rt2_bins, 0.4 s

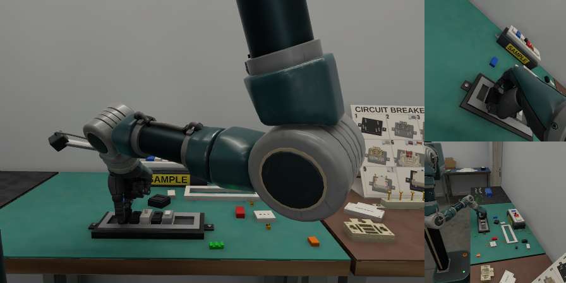R 365 -1 36, 1 2 -100, 100 0 1, 21, tips 14 22 124, 15 71 125, 6 45 63, -11 43 56, -22 42 51. Base. Camera -224 -176 309, 98 -1 -19, -1 -100 2

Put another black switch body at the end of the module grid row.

0 128 128 129 128 128 128 238 127 121 130 127 134 130 128 128 128 128 128 128 128 128 128 128 128 128
